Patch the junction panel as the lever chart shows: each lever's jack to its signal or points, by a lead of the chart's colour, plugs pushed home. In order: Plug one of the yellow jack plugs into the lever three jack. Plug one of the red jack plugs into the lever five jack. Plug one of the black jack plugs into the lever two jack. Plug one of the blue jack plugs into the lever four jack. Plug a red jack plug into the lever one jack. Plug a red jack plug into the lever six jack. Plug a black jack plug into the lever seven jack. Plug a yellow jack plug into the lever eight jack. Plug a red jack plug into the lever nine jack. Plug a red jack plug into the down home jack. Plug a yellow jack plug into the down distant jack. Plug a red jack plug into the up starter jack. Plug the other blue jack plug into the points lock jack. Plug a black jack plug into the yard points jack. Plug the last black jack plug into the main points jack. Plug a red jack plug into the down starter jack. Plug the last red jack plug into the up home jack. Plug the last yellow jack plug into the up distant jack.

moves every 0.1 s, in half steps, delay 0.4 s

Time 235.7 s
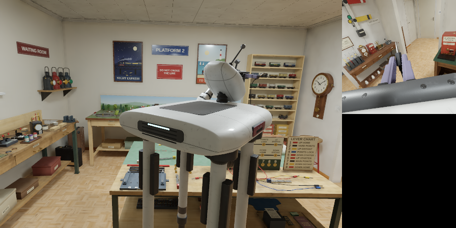C512 R633502551568509427427500432013e543565562

hold
hold
hold
hold
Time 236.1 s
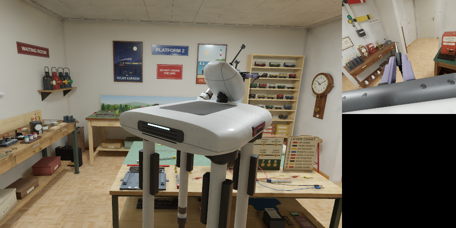C512 R633502551568509427427500432013e543565562

hold
hold
hold
R500498500e519518515
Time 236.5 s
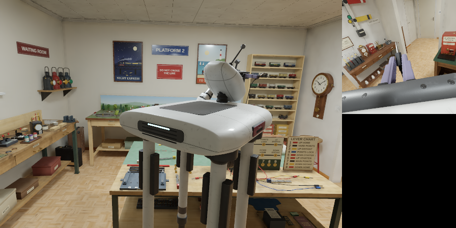C512 R633502551568509427427500432013e543565562

Re537536530
R500500503e546546535
Re553542533
Re557540528
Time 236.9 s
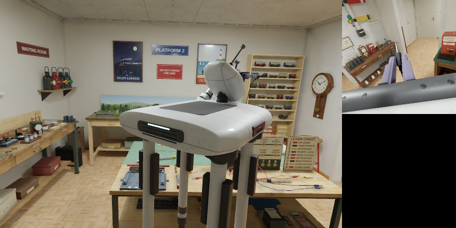C512 R633502551568509427427500432013e543565562

R499500502e556536523
R489500517498496499500e530524514
R479500535498490499500e497514503
R469500544498486499500
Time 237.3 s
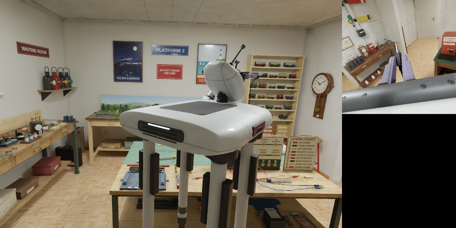C512 R633502551568509427427500432013e553573568

R465502549498484499500
R464504553498482499500
R463504555498482499500
R463508555498484499500
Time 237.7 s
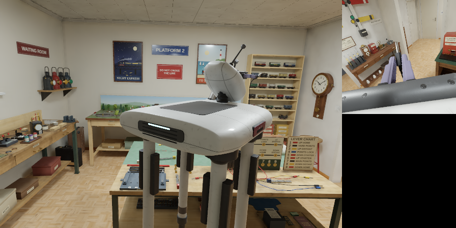C512 R631502554570508429429500430013e559579572

R463510555497484497500
R466514555498484496500
R464518553500482497500
R464522553498482499500
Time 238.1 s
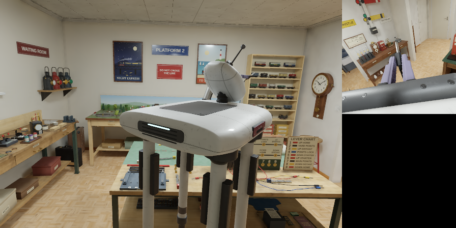C512 R623502565578506438438500421013e552580571

R463526555498484499500
R464534556500484497500
R464540553500484497500
R468542549498484499500
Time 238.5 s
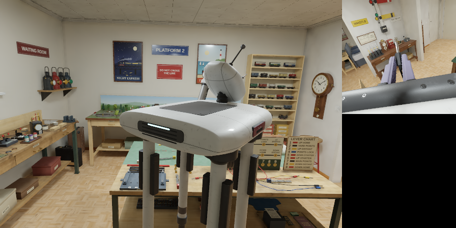C512 R616505577585504448448500415013e545583570

R473542543498486499500
R497544526502486504500
R524550512504484511500
R550568505506478521500
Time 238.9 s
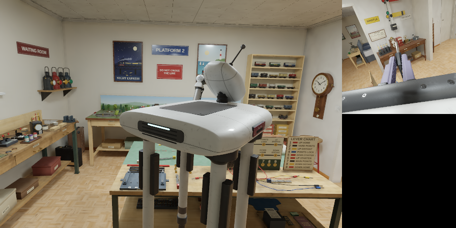C512 R608512588591502459459500409013e539589569

R566586505507472526500
R573596505506470528500
R573598505504470529500
R573598505503470531500
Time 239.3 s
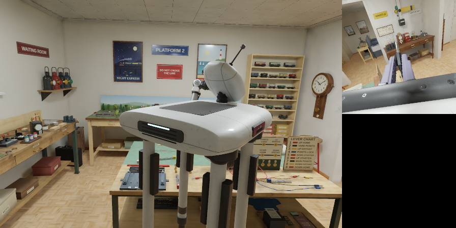C512 R607522595595505469469500405013e534596568

R573596505502468530500e473486483
R573594505500468528500
R571596504497468529500
R570596506496468527500
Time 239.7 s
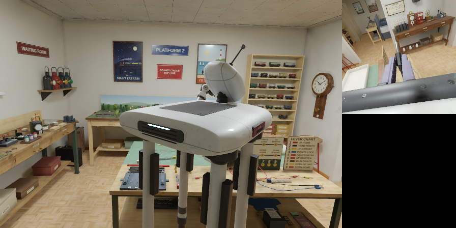C512 R621541596596525490489500401013e528601565

R569598507495468525500
R567598506495468522500
R566598505495466519500
R563598505493466518500
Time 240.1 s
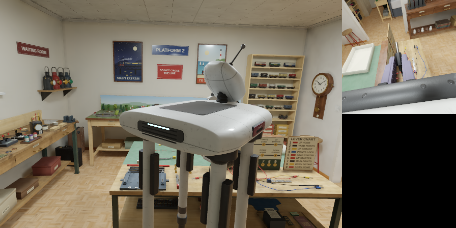C512 R635559597590543508509500400013e524596563

R560600505493466515500
R559600507494464511500
R556602507495462509500e566478523
R555602506495462506500e575492528
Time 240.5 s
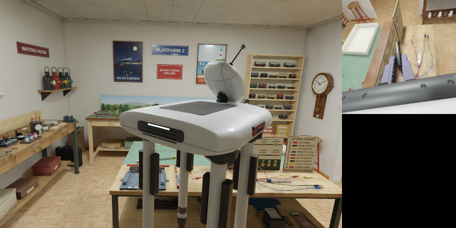C512 R650583599575559528535500406013e527587563

R553604507497462503500e580502529
R549604509499462502500e585512528
R546606507500460500500e590528529
R546606507501460498500e595534526
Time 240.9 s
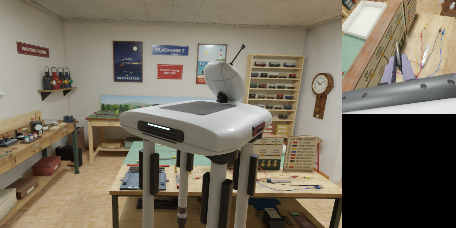C512 R662605600561567543557500418013e538579566

R546606507501460498500e602540521
R545606508501460498500e608538513
R545606508501460498500e614542506
R547604512500460500500e614558500
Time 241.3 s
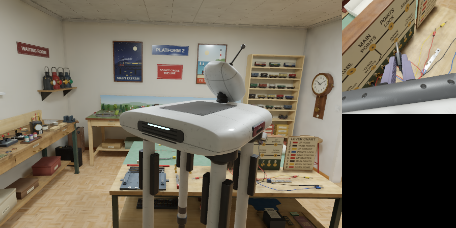C512 R673627602546569556578500437013e556582572

R547604518499458502500e616568491
R548602526496456502500e613576481
R549598532494456501500
R538586539494464501500
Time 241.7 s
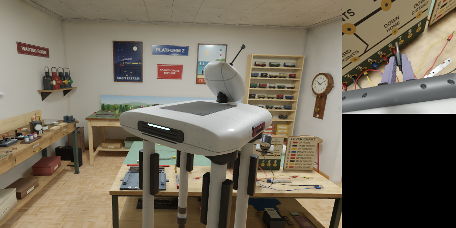C512 R682649603529567568592500461013e578591575

R526570544496474502500
R513544541497486500500
R505522532
R500506518
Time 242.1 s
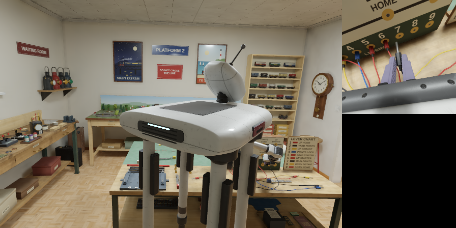C512 R691668608509569572599500487013e602606572

hold
R502500501
hold
hold
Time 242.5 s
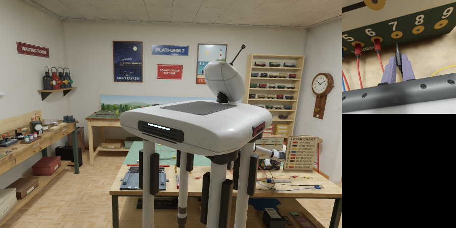C512 R696681617497571571600500503013e611614568

R502500507
R506500515
R505500517
R501500514
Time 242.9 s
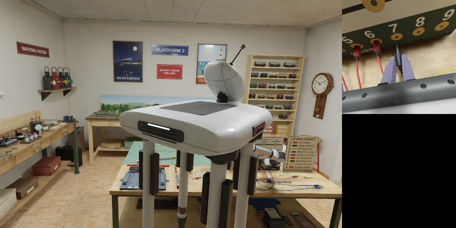C512 R696681618498571571600500503013e611614567

R499500514
R500500513
hold
hold
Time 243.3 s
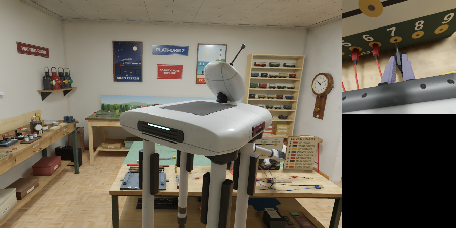C512 R697681620498571571600500503013e612615567

R500500500
hold
hold
R500500510
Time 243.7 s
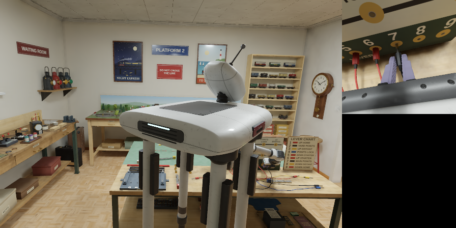C512 R696681623498571571600500503013e613615567

R500500518
R499500523
R498502527
R498502527501500498500
R499500530
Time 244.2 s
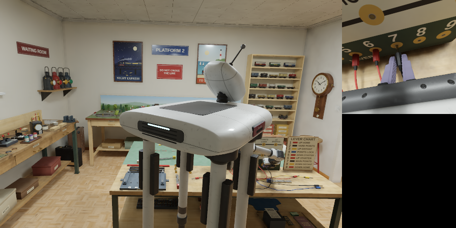C512 R696681624498571571600500503013e613615567

R498502534
R498502534
hold
hold
